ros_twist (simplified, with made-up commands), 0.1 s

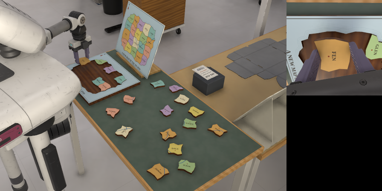R 721 429 62, -1 0 -100, 100 -2 -1, 54. Base. Camera -172 -760 973, 59 51 -62, 65 -76 -1

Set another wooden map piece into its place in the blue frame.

twist: {linear: {x: -0.004, y: -0.003, z: -0.047}, angular: {x: 0.00, y: 0.00, z: 0.00}}
gripper: {position: 0.045}
cmd_vel: {linear: {x: 0.000, y: 0.000}, angular: {z: 0.00}}
